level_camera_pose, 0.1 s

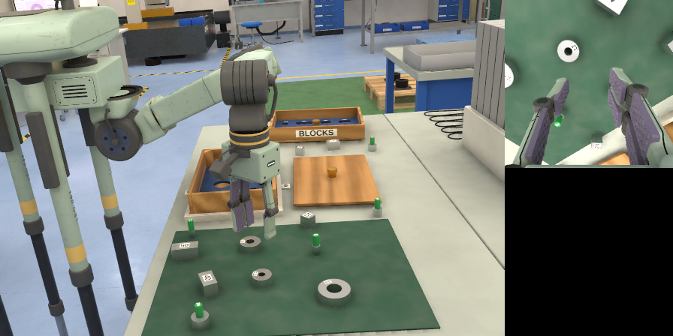R -26 412 758, -1 100 1, -75 -1 66, 48. Base. Camera 1357, -3 38 93, 100 8 0
R493603439499600501425499566048 B500500500

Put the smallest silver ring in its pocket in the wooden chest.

R494607430500600500425500567048
